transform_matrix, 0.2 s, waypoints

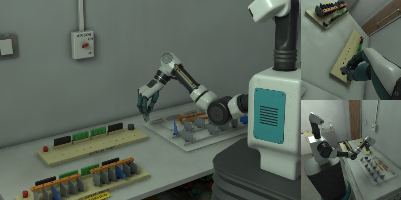R 642 -123 123, 14 2 -99, 24 97 6, 0, tips 15 41 124, 23 55 126, 6 54 125, -10 41 57, -22 42 52. Base. Camera -466 1189 822, 60 -72 -35, -76 -65 2
matrix: -0.960 0.242 0.140 0.642 0.247 0.969 0.022 -0.123 -0.130 0.056 -0.990 0.123; gripper: 0.000; thumb: 0.015 0.041 0.124; index: 0.023 0.055 0.126; middle: 0.006 0.054 0.125; ring: -0.010 0.041 0.057; little: -0.022 0.042 0.052
base: 0.000 0.000 0.000

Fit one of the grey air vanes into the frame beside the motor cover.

matrix: -0.959 0.244 0.144 0.666 0.249 0.968 0.019 -0.094 -0.135 0.054 -0.989 0.114; thumb: 0.017 0.057 0.119; index: 0.022 0.047 0.123; middle: 0.005 0.047 0.121; ring: -0.011 0.041 0.057; little: -0.022 0.042 0.051
